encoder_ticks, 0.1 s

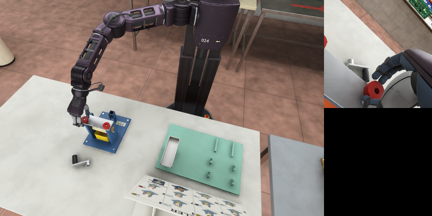R joints 91 70 -114 58 105 -33 -5, 538 -539 167, 2 -1 -100, 98 -19 2, 31, tips 18 22 103, 19 65 105, 5 66 105, -8 34 55, -18 33 50. Torso joints 757. Base. Camera 960 -182 860, -60 -3 -80, -9 100 3
3089,2841,754,2709,3247,1670,1994,31,18,22,103,19,65,105,5,66,105,-8,34,55,-18,33,50,757,0,0,2048

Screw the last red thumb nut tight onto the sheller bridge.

3099,2841,738,2703,3266,1673,1978,14,5,37,98,19,65,105,5,65,106,-8,34,56,-17,33,50,758,0,0,2048
